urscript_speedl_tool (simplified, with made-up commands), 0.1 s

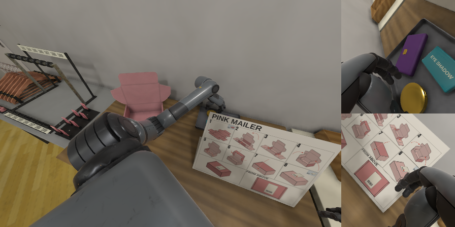R 470 467 -42, 1 98 18, 7 -18 98, 73, tips 17 2 123, 28 92 125, 6 91 125, -17 91 121. L 278 535 520, 5 98 22, -96 -1 26, 67, tips 16 -5 123, 27 -88 124, 6 -88 125, -16 -89 121. Base. Head 49 48. Camera 1383, 0 74 67, 100 0 0

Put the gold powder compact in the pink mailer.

right: speedl(in_tool([0.000, 0.000, 0.000, 0.00, 0.00, 0.00]), a=5)
right: rq_move(61)
right: set_thumb([0.000, 0.000, 0.000])
right: set_index([0.000, 0.000, 0.000])
right: set_middle([0.000, 0.000, 0.000])
right: set_ring([0.000, 0.000, 0.000])
left: speedl(in_tool([-0.021, -0.040, 0.077, 0.00, 0.00, 0.00]), a=5)
left: rq_move(50)
left: set_thumb([0.000, 0.010, 0.000])
left: set_index([0.000, 0.000, 0.000])
left: set_middle([0.000, -0.011, 0.000])
left: set_ring([0.000, 0.000, 0.000])
set_base([0.000, 0.000, 0.00])
set_head([0.00, 0.00])
